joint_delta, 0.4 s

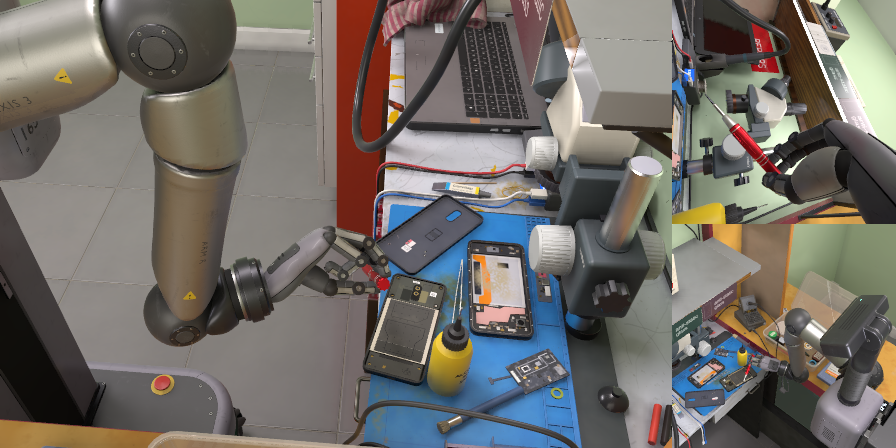R joints 114 -6 -2 127 -18 109 -36, 488 -85 139, 91 -1 -40, 32 64 70, 6, tips 13 29 104, 21 48 106, 5 48 106, -9 36 46. Torso joints 742. Camera 487 -531 654, -6 71 -70, 100 9 0

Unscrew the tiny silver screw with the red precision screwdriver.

R494500470421373455352494t502516494i498492497m500493497r500500500
